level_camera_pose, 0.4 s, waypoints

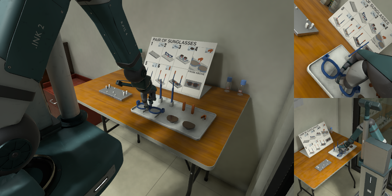R 1 397 654, 1 100 1, 50 -2 87, 5, tips 15 32 124, 16 60 125, 7 44 66. Base. Camera 433, -1 48 88, 100 2 0
R500599413501600501550498587005t500500500i500500500m500500500 B500500500

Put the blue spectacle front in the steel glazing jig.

R509594416501600500554499584000t501505499i501495499m500501499
